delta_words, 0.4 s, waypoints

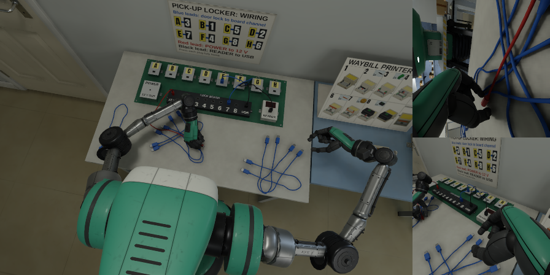R 397 839 257, -62 78 -8, -18 -4 98, 11, tips 15 28 124, 15 66 125, 7 43 74, -10 40 66, -21 40 59. L -27 1046 322, 56 78 -28, 44 0 90, 12, tips 15 -28 124, 15 -66 126, 6 -43 74, -10 -40 66, -21 -39 59. Base. Camera 1061, 0 95 32, 100 0 0

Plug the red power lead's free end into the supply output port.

R right 0 open 1t500500500i500500500m500500500r500500500l500500500 L down 4 tipaway 0 close 12t500492500i501509500m500500500r500500500l500500500 B500500500
